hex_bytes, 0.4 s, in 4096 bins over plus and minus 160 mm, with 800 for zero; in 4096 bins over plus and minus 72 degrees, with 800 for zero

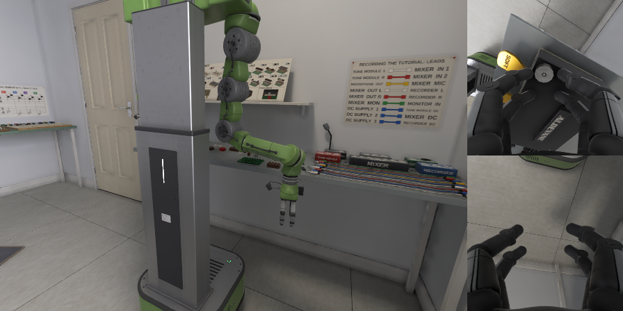R 223 447 781, 0 100 0, 23 0 97, 60, tips 18 -38 147, 18 38 147, -18 38 147, -18 -38 147. L -599 240 1541, 6 100 0, 1 0 100, 34, tips 19 25 146, 18 -25 147, -18 -23 146, -18 23 146. Base. Camera 1107, 1 24 97, 100 -2 0

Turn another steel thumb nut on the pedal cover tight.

80080080080080080086180080080080080080080080080080080080084A8967F77AC7FA2E8B98800800800800800800800800800800800800800800800
